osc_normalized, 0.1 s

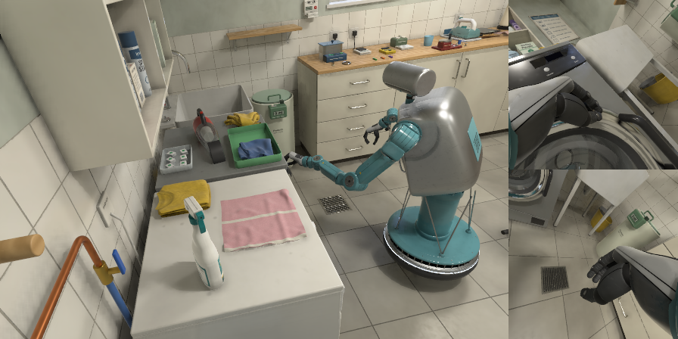R 457 -302 570, -2 0 -100, 100 0 -2, 24, tips 15 27 125, 21 66 125, 4 66 125. L 818 160 572, 71 4 -70, -70 -4 -71, 0, tips 15 -42 124, 22 -52 125, 4 -50 125. Base. Camera -31 1510 1555, 53 -66 -53, -81 -58 -10

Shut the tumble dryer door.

[0.000, 0.000, 0.000, 0.000, 0.000, 0.000, 0.50, 0.000, 0.000, 0.000, 0.000, 0.000, 0.000, 0.000, 0.000, 0.000, 0.011, 0.005, -0.001, 0.000, 0.000, 0.007, 1.00, 0.000, 0.000, 0.000, 0.000, 0.000, 0.000, 0.000, 0.000, 0.000, 0.000, 0.000, 0.000]
